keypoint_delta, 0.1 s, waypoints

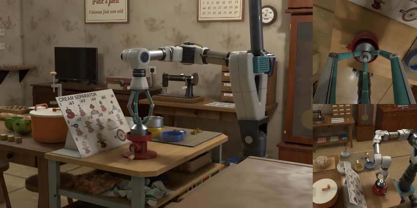R -76 366 1952, 0 100 0, 68 0 73, 30, tips 0 -19 198, 19 12 199, -19 12 199. Base. Camera 526, 0 14 99, 100 -1 0

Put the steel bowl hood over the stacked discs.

R499499500498500497504499504t500499500i501500500m499501500 B500500500
